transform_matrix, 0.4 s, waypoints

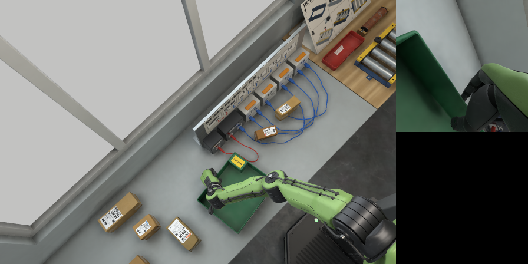R 215 -650 45, -50 -3 -86, 13 -99 -4, 17, tips 15 24 124, 15 69 125, 7 43 74, -10 40 66. Base. Camera 329 -294 1621, -12 -34 -93, -73 67 -15
matrix: 0.854 0.135 -0.503 0.215 0.137 -0.990 -0.033 -0.650 -0.502 -0.041 -0.864 0.045; gripper: 0.017; thumb: 0.015 0.024 0.124; index: 0.015 0.069 0.125; middle: 0.007 0.043 0.074; ring: -0.010 0.040 0.066
base: 0.000 0.000 0.000

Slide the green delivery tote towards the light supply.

matrix: 0.856 0.135 -0.499 0.215 0.137 -0.990 -0.033 -0.650 -0.499 -0.040 -0.866 0.045; gripper: 0.010; thumb: 0.015 0.029 0.124; index: 0.015 0.064 0.125; middle: 0.007 0.044 0.074; ring: -0.010 0.040 0.065
